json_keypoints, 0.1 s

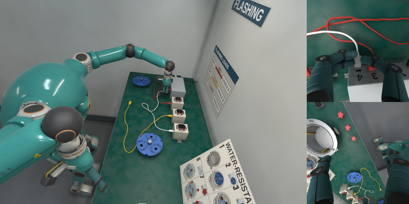R 338 -428 278, -1 0 -100, -90 43 0, 126, tips 0 -75 146, 12 74 147, -12 74 147. L 628 349 37, 1 10 -100, 8 99 10, 8, tips 0 14 128, 12 -9 130, -12 -13 131. Base. Camera 499 -630 769, 4 76 -65, 99 3 10
{"right": {"points": [338.4, -427.1, 397.6, 403.6, -459.1, 277.3, 271.7, -396.2, 277.8], "thumb": [0.0, -74.9, 145.6], "index": [11.5, 73.7, 146.7], "middle": [-11.5, 73.6, 146.7]}, "left": {"points": [627.1, 337.1, 156.2, 629.2, 362.4, 38.0, 627.1, 334.7, 35.4], "thumb": [0.0, 14.1, 128.5], "index": [11.5, -8.8, 129.5], "middle": [-11.5, -13.1, 130.5]}, "base": [0.0, 0.0, 0.000]}

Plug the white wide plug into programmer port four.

{"right": {"points": [338.4, -427.1, 397.3, 403.6, -459.1, 277.1, 271.8, -396.1, 277.6], "index": [11.5, 73.6, 146.8]}, "left": {"points": [629.8, 336.8, 153.1, 632.2, 358.6, 34.7, 630.6, 338.8, 32.7], "thumb": [0.0, 2.9, 121.5], "index": [11.5, -0.5, 124.8], "middle": [-11.5, -2.5, 124.5]}}
